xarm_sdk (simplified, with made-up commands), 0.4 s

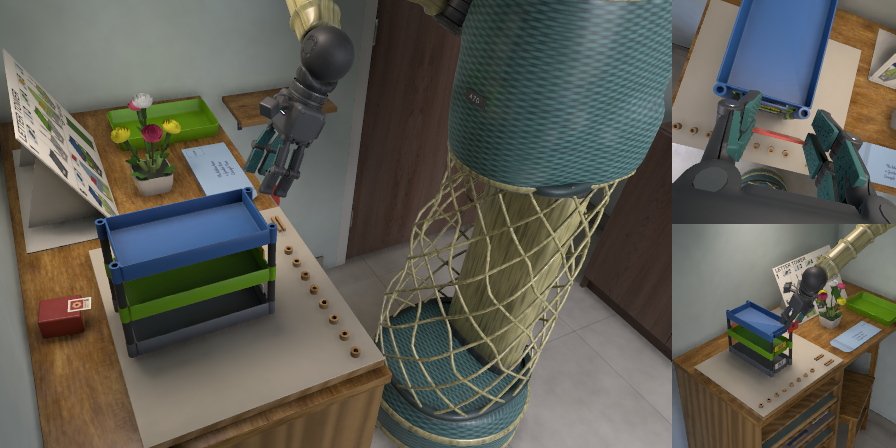R 727 48 267, 44 -3 -90, -7 -100 -1, 59. Base. Camera 1110 805 838, -46 -64 -62, -85 52 8
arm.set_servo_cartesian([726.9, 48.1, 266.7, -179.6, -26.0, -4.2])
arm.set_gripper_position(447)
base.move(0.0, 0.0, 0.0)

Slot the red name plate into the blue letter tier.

arm.set_servo_cartesian([760.6, 73.9, 271.3, -179.4, -26.3, -4.3])
arm.set_gripper_position(389)
base.move(0.2, 0.0, 0.0)
